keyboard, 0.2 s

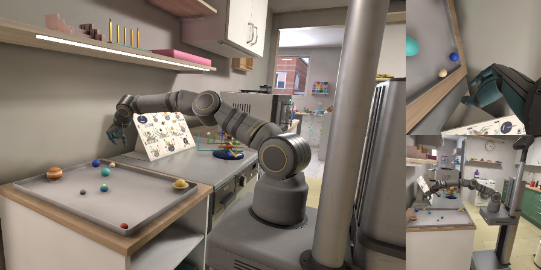R -333 238 996, 18 84 51, -94 1 33, 20, tips 13 17 105, 13 62 106, 5 36 62. Base. Camera 348, 1 18 98, 100 -5 0

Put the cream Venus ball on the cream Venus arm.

> a13 f22 s6 i1 q2 x1
